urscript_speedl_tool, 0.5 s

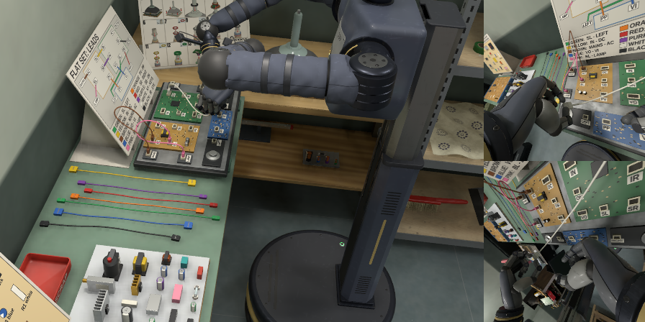R -4 966 1462, 40 -8 -91, -17 97 -16, 16, tips 15 25 124, 15 69 125, 6 43 74, -10 40 66, -22 39 59. L -19 975 1342, -2 100 9, 86 -3 51, 4, tips 18 -33 107, 18 -59 108, 7 -44 67, -10 -42 59, -22 -40 54. Base. Camera 1899, 5 65 76, 100 -7 0

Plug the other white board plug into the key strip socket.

speedl(in_tool([0.051, 0.067, 0.138, 0.83, 0.44, 0.55]), a=5) # right
rq_move(212) # right
set_thumb([0.000, 0.000, 0.000]) # right
set_index([0.000, 0.000, 0.000]) # right
set_middle([0.000, 0.000, 0.000]) # right
set_ring([0.000, 0.000, 0.000]) # right
set_little([0.000, 0.000, 0.000]) # right
speedl(in_tool([0.000, 0.000, 0.000, 0.00, 0.00, 0.00]), a=5) # left
rq_move(255) # left
set_thumb([0.000, 0.000, 0.000]) # left
set_index([0.000, 0.000, 0.000]) # left
set_middle([0.000, 0.000, 0.000]) # left
set_ring([0.000, 0.000, 0.000]) # left
set_little([0.000, 0.000, 0.000]) # left
set_base([0.000, 0.000, 0.000])
